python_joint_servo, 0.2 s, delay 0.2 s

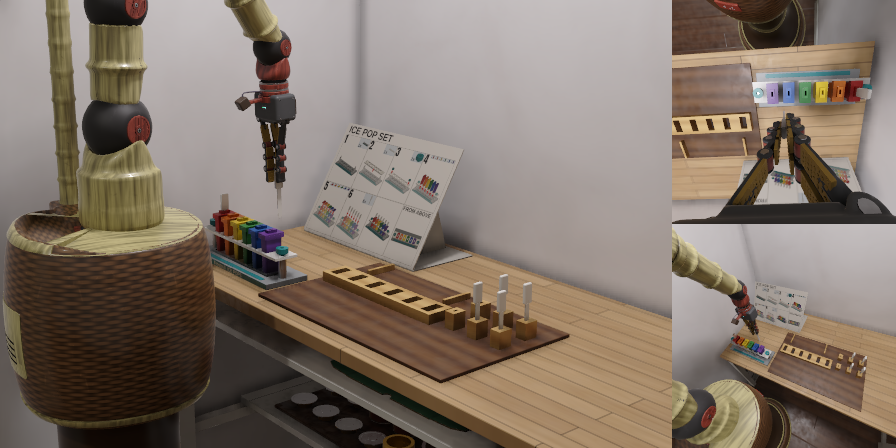R joints -26 3 21 117 -2 37 16, 427 191 231, 2 -1 -100, -21 98 -2, 7. Torso joints 269. Base. Camera -406 -1923 767, 40 87 -28, 91 -42 0
arm.servo_j([-0.462, 0.057, 0.372, 2.048, -0.039, 0.646, 0.280])
arm.gripper.move(0.007)
torso.move(0.269)
base.move(0.000, 0.000, 0.000)

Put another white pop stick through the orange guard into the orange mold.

arm.servo_j([-0.679, 0.059, 0.362, 2.024, -0.022, 0.681, 0.487])
arm.gripper.move(0.000)
